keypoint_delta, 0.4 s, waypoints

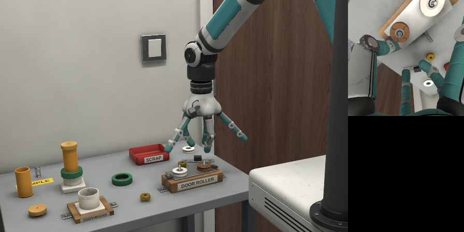R 65 405 1149, 0 100 1, -33 -1 94, 50, tips 0 -33 146, 112 -36 130, 19 27 146, -19 27 146, -111 -36 131. Base. Camera 499, -1 27 96, 100 3 0

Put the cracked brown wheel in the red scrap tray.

R503529464509499498490500500t500500500i500500500m500500500r500500500l499499498 B501500500
